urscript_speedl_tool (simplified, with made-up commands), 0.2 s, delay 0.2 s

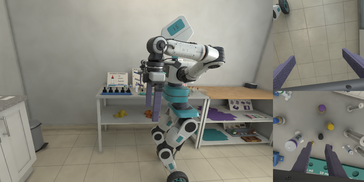R 92 347 1609, 0 100 0, 98 0 19, 36. L 73 224 492, 0 100 0, 10 0 -100, 128. Base. Camera 469, 1 28 96, 100 -4 0

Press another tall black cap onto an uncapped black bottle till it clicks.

right: speedl(in_tool([0.001, 0.001, 0.057, -0.01, -0.01, 0.02]), a=5)
right: rq_move(184)
left: speedl(in_tool([0.000, 0.000, 0.000, 0.00, 0.00, 0.00]), a=5)
left: rq_move(0)
set_base([0.000, 0.000, 0.00])
